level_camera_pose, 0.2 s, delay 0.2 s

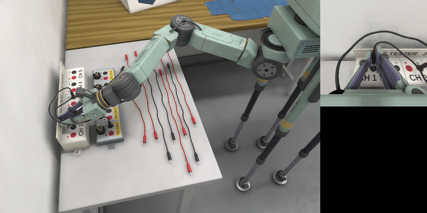R -316 669 463, -86 47 -17, -20 0 98, 10. Base. Camera 772, 0 79 61, 100 0 0
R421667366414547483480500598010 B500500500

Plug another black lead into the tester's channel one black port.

R421669366414547482479500598007
